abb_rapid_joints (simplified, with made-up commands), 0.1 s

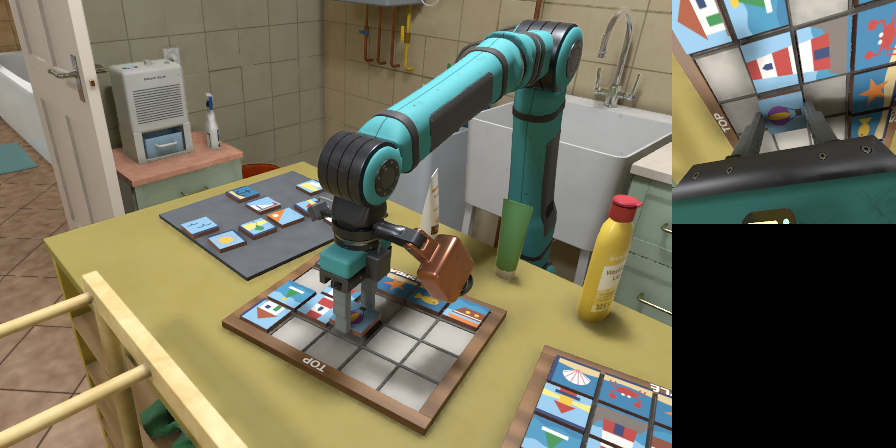R joints -6 9 93 0 78 -96, 742 69 38, 0 1 -100, -98 -19 0, 54. Camera 1180 494 507, -60 -64 -47, -73 68 1
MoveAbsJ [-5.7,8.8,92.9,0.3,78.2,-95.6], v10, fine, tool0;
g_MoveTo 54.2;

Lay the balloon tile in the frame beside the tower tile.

MoveAbsJ [-5.8,8.7,93.9,0.1,76.9,-95.4], v40, fine, tool0;
g_MoveTo 44.3;
